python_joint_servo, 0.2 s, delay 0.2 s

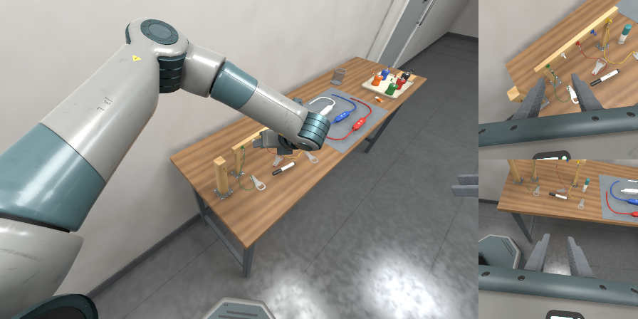R joints 74 107 -74 122 -62 54 -37, 436 -487 375, 46 46 -76, 70 -71 0, 36. L joints 100 -2 -113 100 -116 94 120, 631 -35 279, 59 32 -74, 31 -94 -17, 56. Torso joints 883. Base. Camera 133 4 756, 66 7 -75, 10 -100 0
right.servo_j([1.283, 1.870, -1.284, 2.124, -1.090, 0.941, -0.653])
right.gripper.move(0.036)
left.servo_j([1.748, -0.039, -1.976, 1.753, -2.019, 1.634, 2.097])
left.gripper.move(0.056)
torso.move(0.883)
base.move(0.000, 0.000, 0.000)

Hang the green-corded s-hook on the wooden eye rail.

finish()
